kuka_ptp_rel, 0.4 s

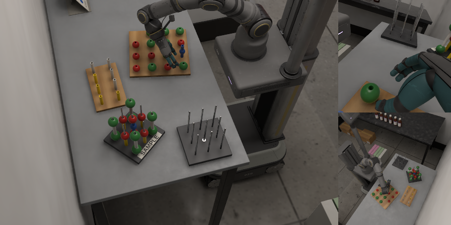R joints -6 42 -34 99 48 92 -118, 369 -29 78, -49 9 -86, 18 98 0, 47, tips 13 9 104, 18 69 105, 3 69 105. Torso joints 575. Base. Camera 718 1083 1484, -15 -52 -84, -96 27 1

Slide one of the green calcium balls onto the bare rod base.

PTP_REL {A1 -0.24, A2 -0.26, A3 0.15, A4 2.54, A5 0.03, A6 -1.73, A7 -1.44}
GRIP(47.5)
